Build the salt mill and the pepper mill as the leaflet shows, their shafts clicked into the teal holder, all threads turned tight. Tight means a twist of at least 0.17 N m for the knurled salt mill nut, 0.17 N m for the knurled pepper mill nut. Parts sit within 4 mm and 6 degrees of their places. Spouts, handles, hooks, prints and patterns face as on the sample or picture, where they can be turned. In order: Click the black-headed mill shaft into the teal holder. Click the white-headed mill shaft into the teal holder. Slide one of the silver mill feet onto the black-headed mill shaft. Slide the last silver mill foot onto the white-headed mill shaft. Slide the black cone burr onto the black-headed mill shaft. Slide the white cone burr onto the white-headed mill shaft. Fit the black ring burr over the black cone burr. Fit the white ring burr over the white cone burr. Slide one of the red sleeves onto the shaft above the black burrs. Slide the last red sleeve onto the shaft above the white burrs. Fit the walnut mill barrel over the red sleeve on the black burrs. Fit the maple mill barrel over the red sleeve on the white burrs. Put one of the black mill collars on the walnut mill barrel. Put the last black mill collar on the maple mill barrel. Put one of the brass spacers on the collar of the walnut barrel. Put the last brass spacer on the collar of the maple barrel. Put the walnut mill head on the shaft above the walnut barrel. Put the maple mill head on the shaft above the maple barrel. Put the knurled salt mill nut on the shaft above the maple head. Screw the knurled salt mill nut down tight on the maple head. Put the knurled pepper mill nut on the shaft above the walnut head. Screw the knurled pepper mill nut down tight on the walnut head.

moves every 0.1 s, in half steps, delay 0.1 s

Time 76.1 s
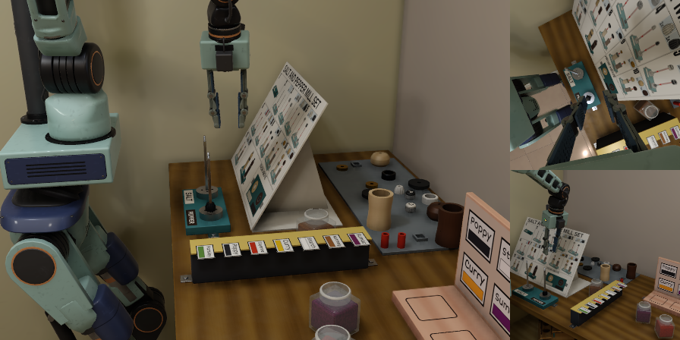C522 R488590557502597524600499495039e408488515

R583442527506538497500
R581448527506538497500
R578452525504538497500
R579456527504540497500
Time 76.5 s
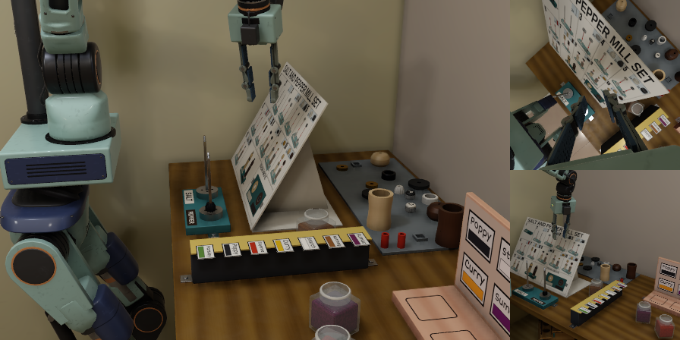C522 R506578563510596525594499466039e417485523

R578460525503540495500
R580466525503538495500
R583476527503538495500
R583486527503538495500
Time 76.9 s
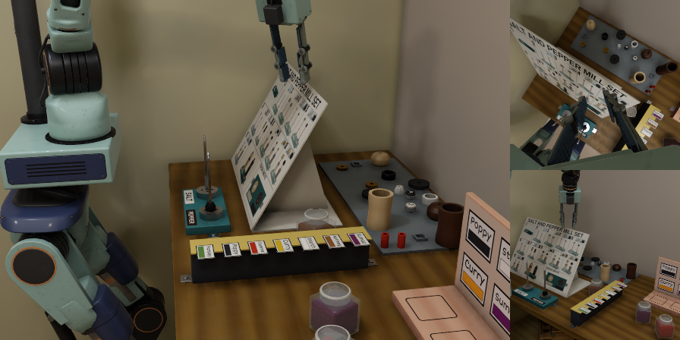C522 R523570568518595524581500441039e426484530

R583496527503538495500
R581504527503538493500
R579516527503538493500
R578526525503538493500
